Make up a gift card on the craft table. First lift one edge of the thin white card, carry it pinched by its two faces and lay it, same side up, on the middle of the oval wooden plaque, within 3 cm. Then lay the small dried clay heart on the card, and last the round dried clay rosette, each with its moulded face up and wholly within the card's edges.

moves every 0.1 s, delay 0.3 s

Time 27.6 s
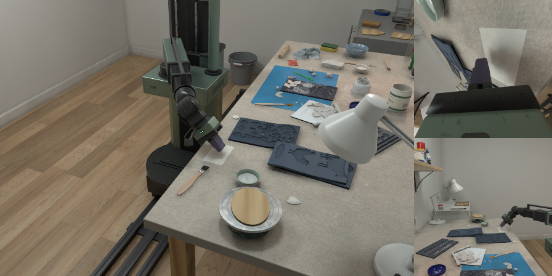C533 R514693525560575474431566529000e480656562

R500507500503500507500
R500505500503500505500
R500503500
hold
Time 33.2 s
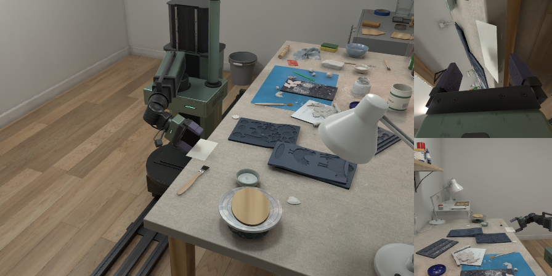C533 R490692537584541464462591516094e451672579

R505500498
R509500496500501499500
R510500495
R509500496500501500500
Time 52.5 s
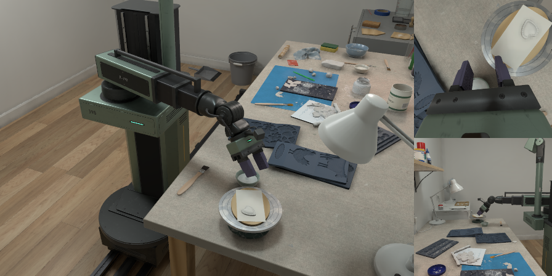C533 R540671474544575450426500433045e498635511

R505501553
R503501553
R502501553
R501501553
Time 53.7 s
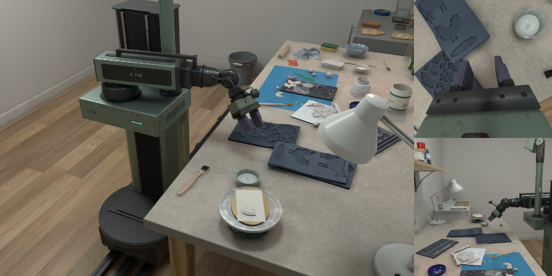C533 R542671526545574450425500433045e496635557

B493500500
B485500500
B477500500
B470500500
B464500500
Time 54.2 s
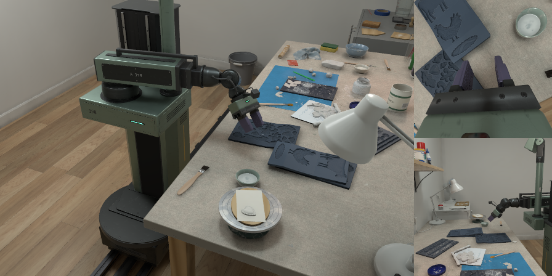C533 R543671528545574450426500433045e498635559

B458500500
B452500500
B446500500
B442499500
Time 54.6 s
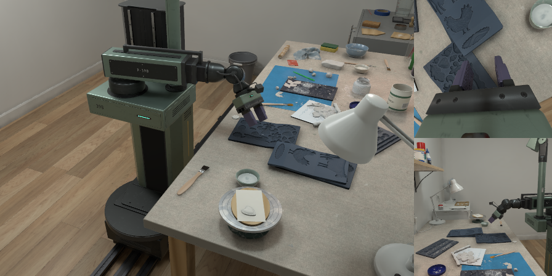C533 R549671541545575450426500433045e504635574

B438499500
B435500500
B433500500
B431500500
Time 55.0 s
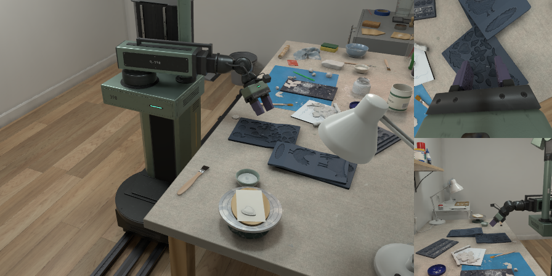C533 R559671564545574450426500433045e514635597

B431499500
B431499500
B431500500
B433500500
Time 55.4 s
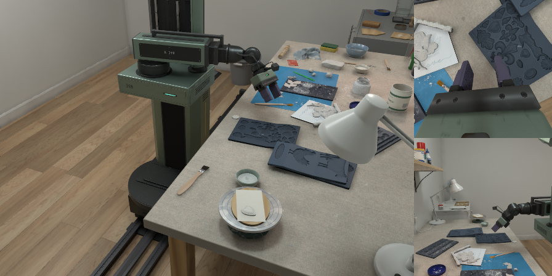C533 R571671592544575450425500433045e526635625

B436500500
B439499500
B444499500
B448500500
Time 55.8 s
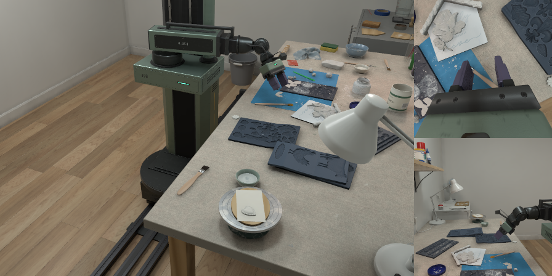C533 R583671620545574450425500433045e538635653

B454500500
B459500500
B466500500
B473500500
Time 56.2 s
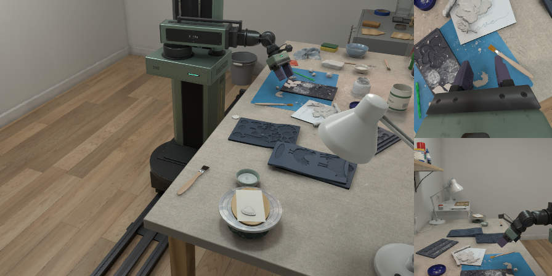C533 R593671642544574450425500433045e548635675

B480500500
B487500500
hold
hold
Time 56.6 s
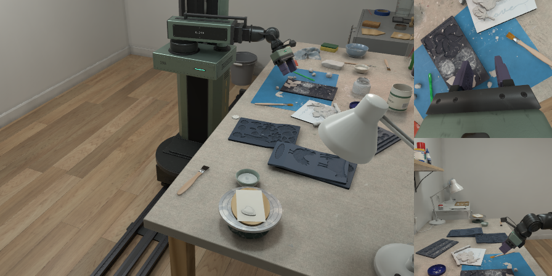C533 R599671656544574450425500433045e553635686

hold
hold
hold
R495500488
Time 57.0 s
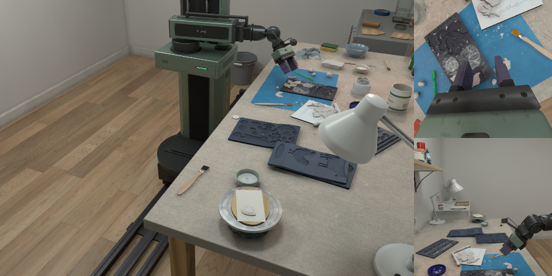C533 R599671657544574450425500433045e553635687

R489501475501500501500
R482502464
R478502457501500501500
R475502454501500501500
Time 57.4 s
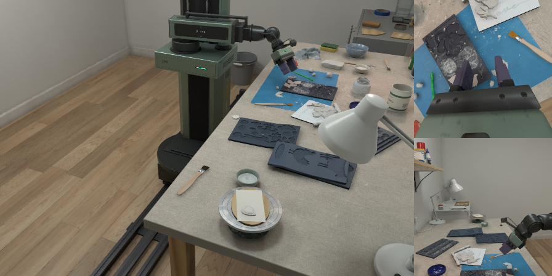C533 R596671650544575451426500433045e551635683

R474502454501501501500
R471502455501501502500
R468502457
R465502460501500501500
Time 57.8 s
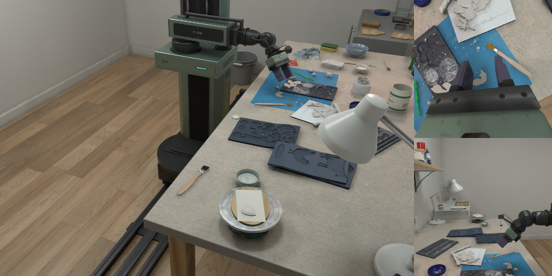C533 R586672632543577453426501433045e543635667

R462502463501501502500
R460502465501501502500
R458502467501501502500
R456502468501501502500
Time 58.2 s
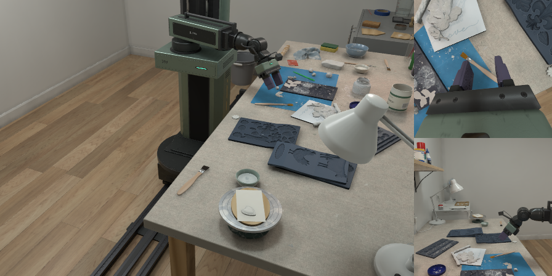C533 R571673614541579454426501433045e532635653

R455502471501500502500
R453502474501500502500
R454502478501501502500
R462502483
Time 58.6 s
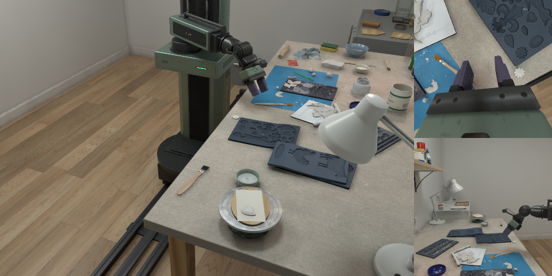C533 R552674600540580456426500433045e518635642

R472501489501501501500
R485501494
R495501498500500501500
hold
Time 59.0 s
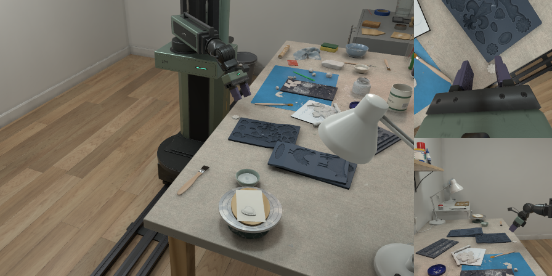C533 R535674592539582457425501434045e505635636

hold
hold
R501505500e501505501
R500513500e500513501
R500521500e500519500
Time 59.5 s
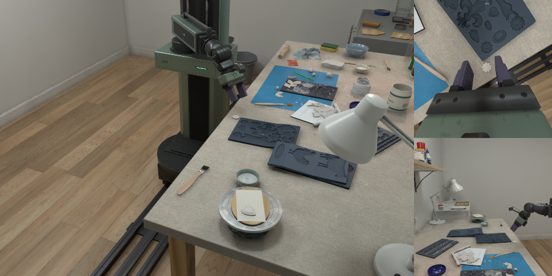C533 R534675591538582457425500434045e505635635

R500525500e501522499
R500527500e502522498
R500527500e501521499
R500523500e500521500
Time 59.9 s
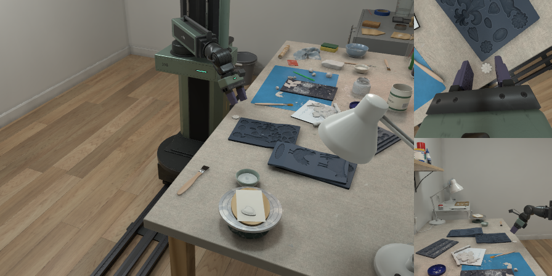C533 R534681592538582457425500434045e505642635

R500517500e499518502
hold
hold
hold
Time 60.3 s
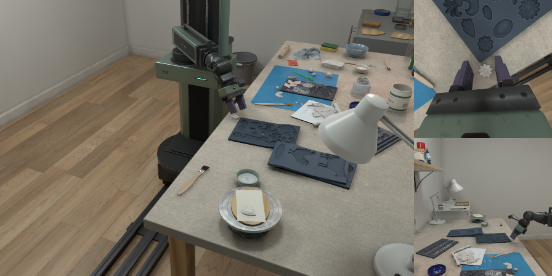C533 R534691591538582457425500434045e505652635

hold
R500504500503500503500
R501509499507500506500
R501510498508500507500
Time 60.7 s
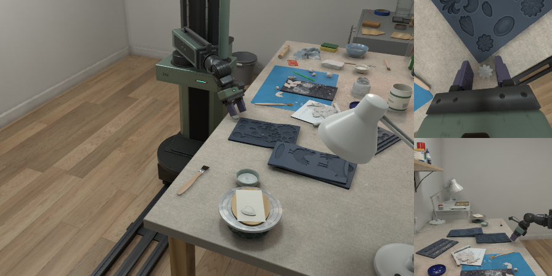C533 R534692592538582457425500434045e505652635

R500508499508500507500
R500506500506500506500
R500504500504500504500
R500502500503500502500
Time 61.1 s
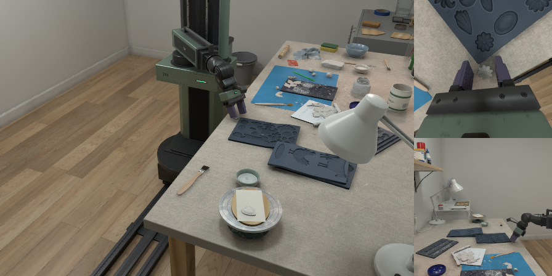C533 R534695591531589465425500434045e509652630

hold
hold
R500500500500500500485
hold
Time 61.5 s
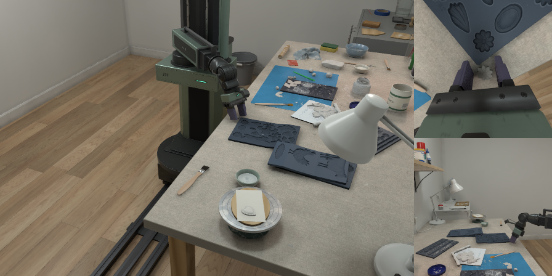C533 R534697591526592470425500434045e510652628

hold
hold
hold
hold
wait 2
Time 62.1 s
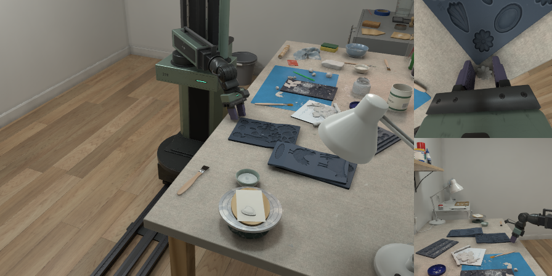C533 R533697591526592471425500434034e510652628

R502498500
R502492500e501491501
R500483500e500484501
R499476500e499479502
R500472500e499478503
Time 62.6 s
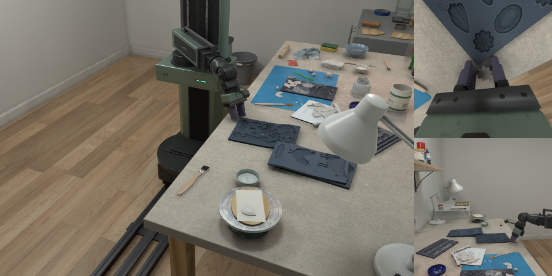C533 R534695591526592471425500434034e510650628

R500472500e499478502
R500474500e500479501
R500478500e502479499
R500486500e502485499
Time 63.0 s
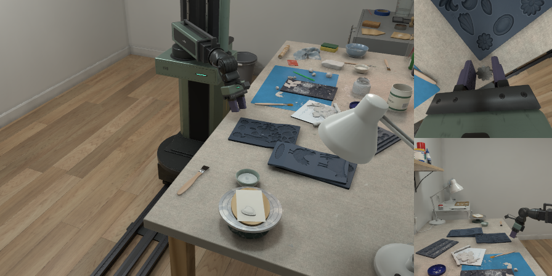C533 R534685591527591470425500434034e510641629

R500496500
hold
hold
hold
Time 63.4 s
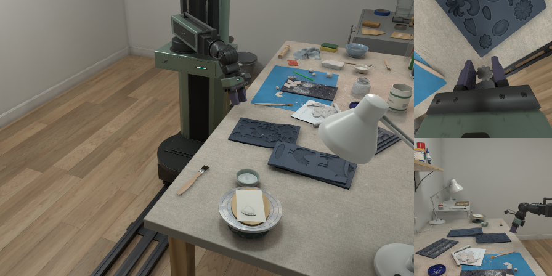C533 R534679591526592470425500434034e510634628

B502500500
B508500500
B520500500
B533500500
B545500500
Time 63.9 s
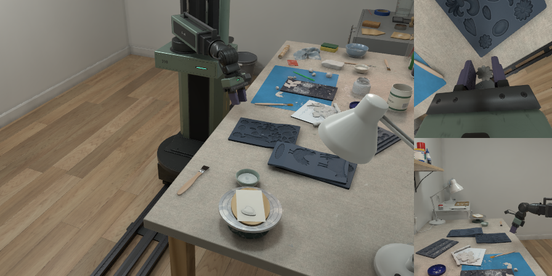C533 R533679590526592470425500434034e510634627

B553500499
B558500499
B561501500
B560501500
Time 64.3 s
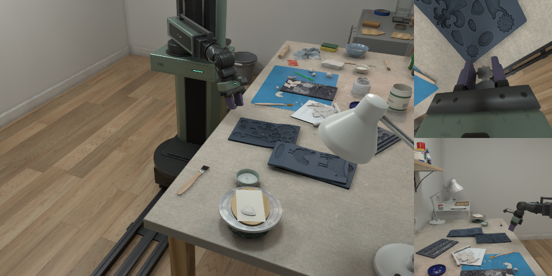C533 R527679576526592470425500434034e502634610

B556500499
B549500499
B540500500
B528500500
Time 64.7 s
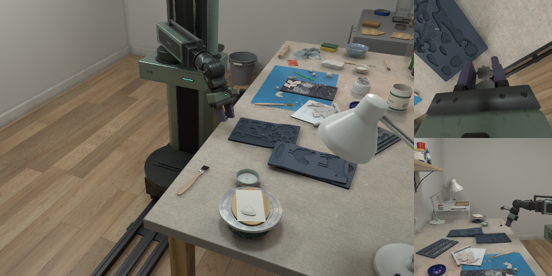C533 R516679551526592471425500434034e491634585

B515501500
hold
hold
hold
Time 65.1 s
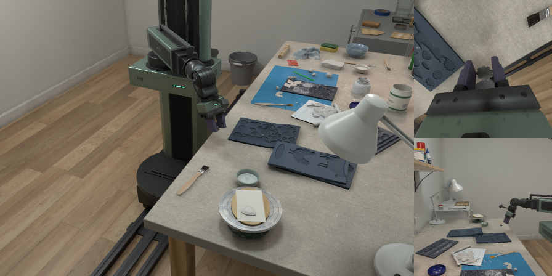C533 R510679536526592471425500434034e486634573

hold
hold
R503499489499501500500
R506499476499502499500
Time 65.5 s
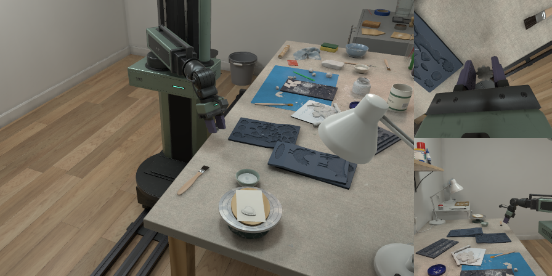C533 R510679536526592470425500434034e486634573

R509499464499503498500
R511498456497504498500
R512497452497504498500
R511497452497504498500
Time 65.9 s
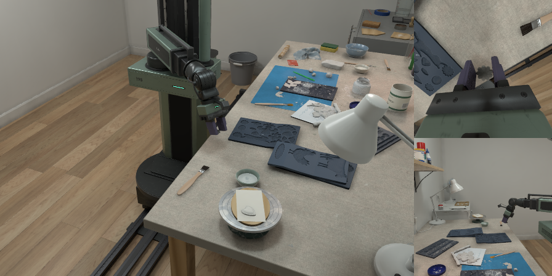C533 R512679526527591469423500436034e489634564

R511497452497504498500
R512497453497504498500
R512497453497504498500
R512497453497504498500
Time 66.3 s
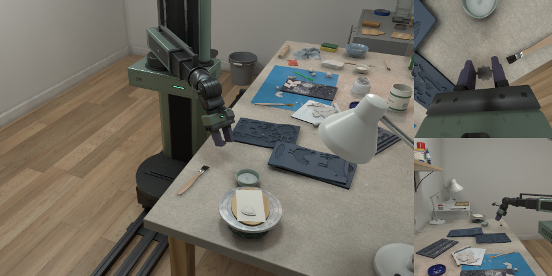C533 R517678505527589463419500441034e494634546

R512497453497504498500
R512497452496504499500
R511497452496504499500
R512496453497504498500
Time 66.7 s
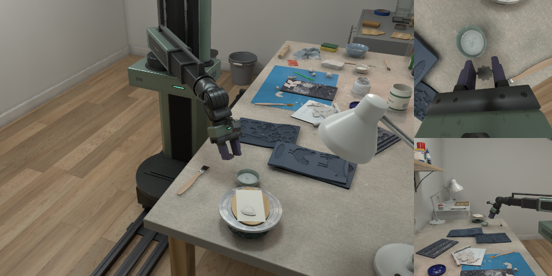C533 R522677486527587459416501445034e500634527

R512496453497504498500
R512497452496504498500
R511497452496504498500
R510498456498504499500
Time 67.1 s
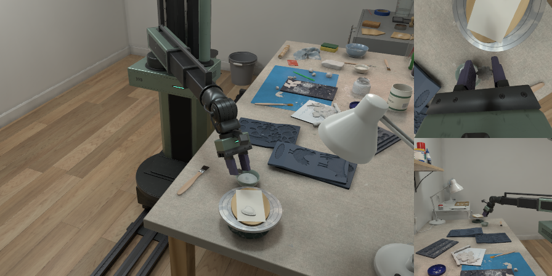C533 R527675465526585454413500451034e506634509

R507504473505502503500
R503511491511500506500
R501511499512500506500
R500509500511500505510
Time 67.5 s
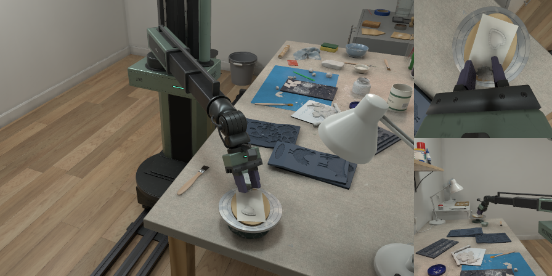C533 R532675445525583450410500456034e511634491

R500504500506500503500
R500501500502500501500
hold
hold
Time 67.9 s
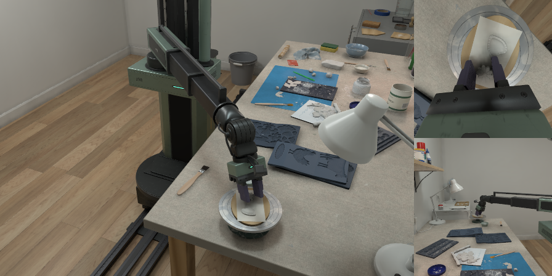C533 R532679444518592465410500455034e515634485

hold
R500497500496500498500
R500494500492500496500
R499491501490500495500
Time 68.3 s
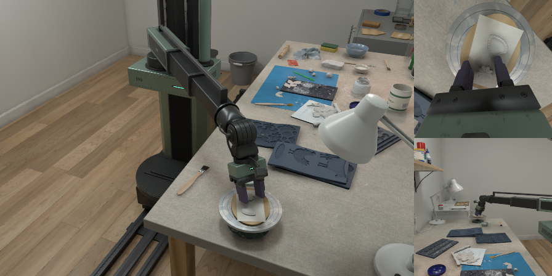C533 R532679445517592465410500455044e515634485

R498490504489500495520
R492491520491500496500
R486492537493500496540
R482492544493500496540
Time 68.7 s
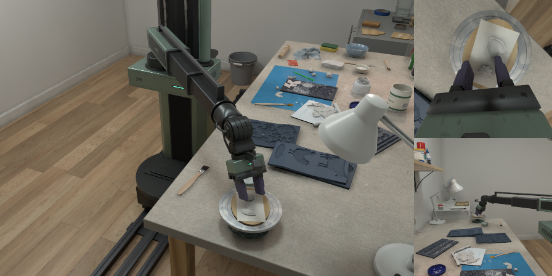C533 R532676445523585453410500455044e511634492

R482492545493500497538
R483493544494500497500
R484493543494500497500
R486494534495500498500
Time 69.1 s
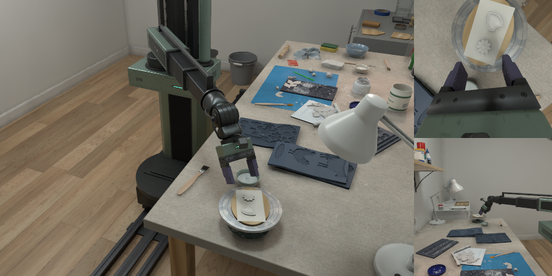C533 R525672463528578444410500456084e502634514

R490496524497500498500
R495498512498500499500
hold
hold
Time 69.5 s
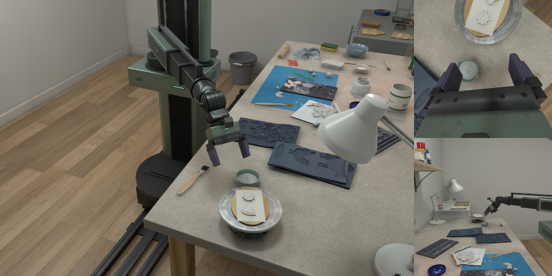C533 R519670479531572438410500456094e495634532

hold
hold
hold
hold
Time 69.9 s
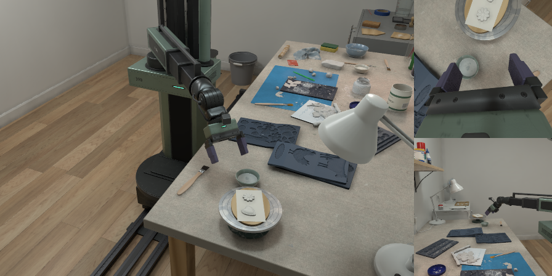C533 R518669480531572438410500456094e494634533

hold
hold
hold
hold
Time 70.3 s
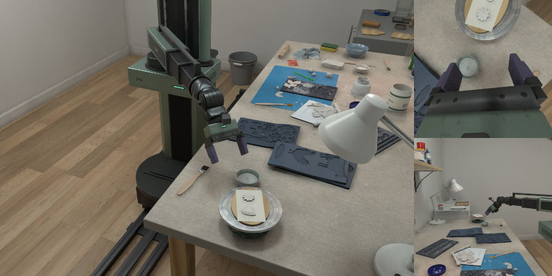C533 R518669480531572438410500456094e494634533

hold
hold
hold
hold
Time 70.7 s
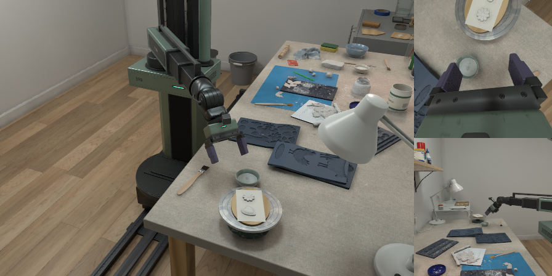C533 R518669480531572438410500456094e494634533

done
